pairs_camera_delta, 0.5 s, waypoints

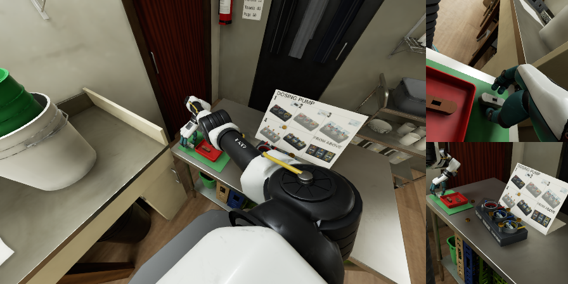R -135 10 832, -7 69 72, -73 46 -51, 36, tips 15 21 124, 24 72 125, 6 72 125, -10 40 66, -21 39 60. Base. Head -40 50. Camera 682, 0 -64 -77

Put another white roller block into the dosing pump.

position x=+0 y=+0 z=+0 rotation rx=+0.0 ry=+0.0 rz=+0.0 grip=-29 thumb thumb_x=+1 thumb_y=+20 thumb_z=-3 index index_x=-1 index_y=-15 index_z=-1 middle middle_x=+0 middle_y=-15 middle_z=-2 ring ring_x=+0 ring_y=+0 ring_z=-3 little little_x=+0 little_y=+0 little_z=-2 | base forward=+0 left=+0 turn_left=+0.0
